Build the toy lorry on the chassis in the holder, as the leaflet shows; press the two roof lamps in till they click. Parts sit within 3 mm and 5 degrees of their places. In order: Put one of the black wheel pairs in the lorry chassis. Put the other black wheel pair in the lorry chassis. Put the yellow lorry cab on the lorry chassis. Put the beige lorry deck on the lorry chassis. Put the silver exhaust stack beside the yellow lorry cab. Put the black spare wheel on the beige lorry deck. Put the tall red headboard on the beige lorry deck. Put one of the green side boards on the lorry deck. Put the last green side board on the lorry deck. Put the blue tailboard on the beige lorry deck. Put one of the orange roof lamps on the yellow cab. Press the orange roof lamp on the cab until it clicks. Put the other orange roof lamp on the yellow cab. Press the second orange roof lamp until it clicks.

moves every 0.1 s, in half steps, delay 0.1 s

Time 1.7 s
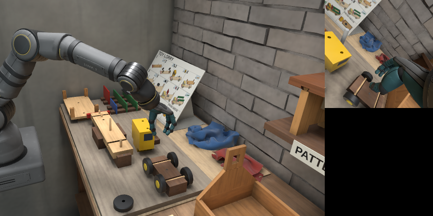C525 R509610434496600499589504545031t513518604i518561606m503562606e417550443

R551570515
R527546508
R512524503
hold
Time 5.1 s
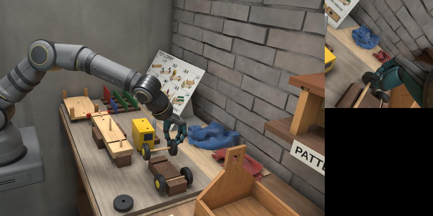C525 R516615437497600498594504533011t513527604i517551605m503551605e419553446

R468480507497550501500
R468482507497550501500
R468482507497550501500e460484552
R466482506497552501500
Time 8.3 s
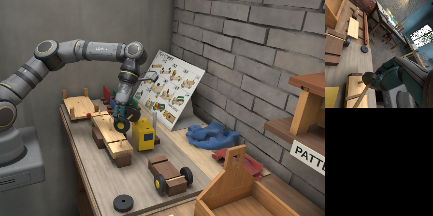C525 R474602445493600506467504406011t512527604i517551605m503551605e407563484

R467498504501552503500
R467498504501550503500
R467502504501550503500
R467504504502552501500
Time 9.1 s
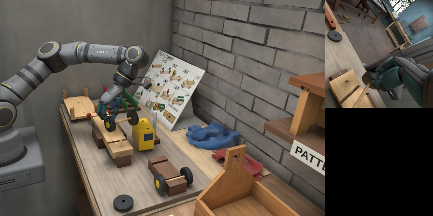C525 R463604447497599511419504442011t512527604i517551605m503551605e409562482

R479560503500532500500e496490494
R486554502499520502500
R493538501
hold
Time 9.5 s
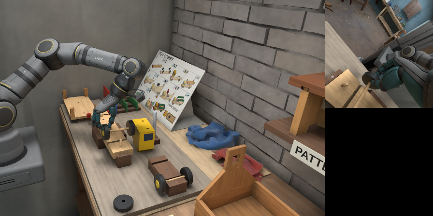C525 R460612447498599512410504456011t512527604i517551605m503551605e409561481

hold
hold
hold
R501500498501500498500
hold
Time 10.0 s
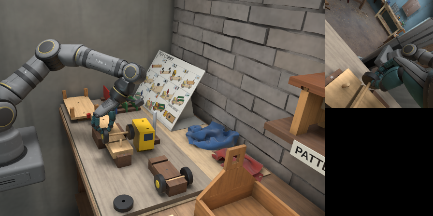C525 R459615448498599512410503457011t512527604i517551605m503551605e409562481

hold
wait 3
R497502496502496496500
R498506495503494495500
R498510495
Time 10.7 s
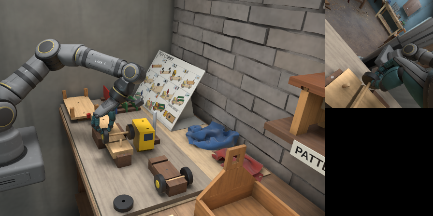C525 R459615447499599512410505456011t512527604i517551605m503551605e408561482

R499512497
R501514498
R500514500
R500514500
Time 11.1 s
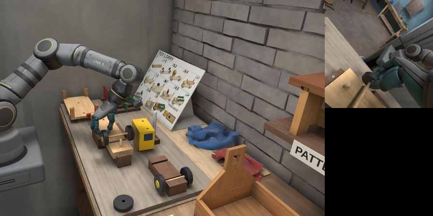C525 R459617447501599513411507455011t512527604i517551605m503551605e408561482

R500512500
R501512498
R501514498
R501514498
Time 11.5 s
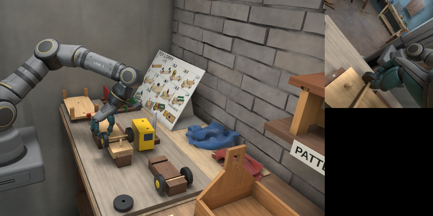C525 R459619447501599513411507455011t512527604i517551605m503551605e408562482

R500514500
R500514500
R500514500
R500514500
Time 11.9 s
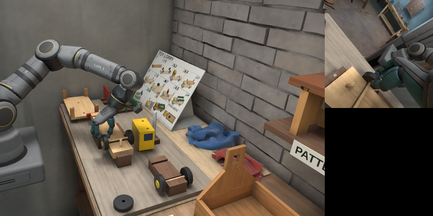C525 R459621447501599513411506455011t512527604i517551605m503551605e408563483

R501512498
R501512498
R501512498
R500514500
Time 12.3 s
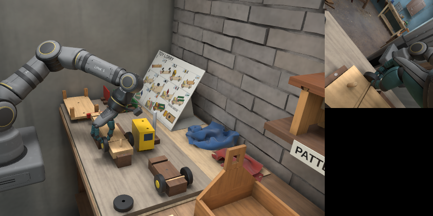C525 R459624447501599513411507455011t512527604i517551605m503551605e409563483

R500512500
hold
hold
Rt500513496m500494497
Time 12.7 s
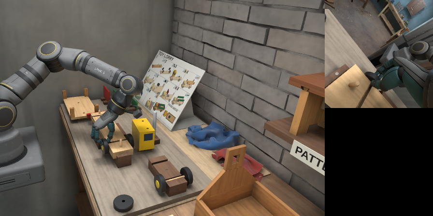C525 R459625447501599513411507455011t512527604i517551605m503551605e409564483

hold
hold
Rt500506498i500496499m501497499
R502498501t500501500i501500500m501500500
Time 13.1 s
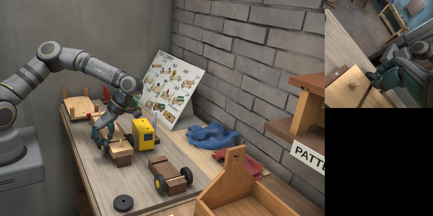C525 R459625447501599513411507455011t512527604i517551605m503551605e409564483

Rt500499500i500501500m500501500
R503494499t500499500i500502500m500502500
R501480498t500498500i499502500m500502500
R502464496502498501500t500497500i500503500m500503500
